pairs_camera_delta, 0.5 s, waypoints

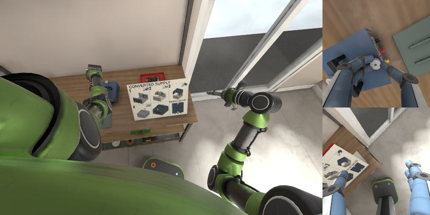R 315 -40 678, 9 4 100, 86 50 -10, 126, tips 0 -75 146, 12 74 147, -12 74 147. L -441 -86 1005, 5 39 92, -46 83 -33, 13, tips 0 16 144, 12 -14 146, -12 -14 146. Base. Camera 1824, 0 -46 -89

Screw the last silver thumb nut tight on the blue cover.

R: position x=+0 y=+0 z=+1 rotation rx=+0.0 ry=+0.0 rz=+0.0 index index_x=+0 index_y=+0 index_z=+0 middle middle_x=+0 middle_y=+0 middle_z=+0 | L: position x=-2 y=-3 z=+1 rotation rx=+0.1 ry=+34.9 rz=+69.9 grip=-13 thumb thumb_x=+0 thumb_y=-18 thumb_z=-8 index index_x=+0 index_y=+13 index_z=-5 middle middle_x=+0 middle_y=+13 middle_z=-5 | base forward=+0 left=+0 turn_left=+0.0
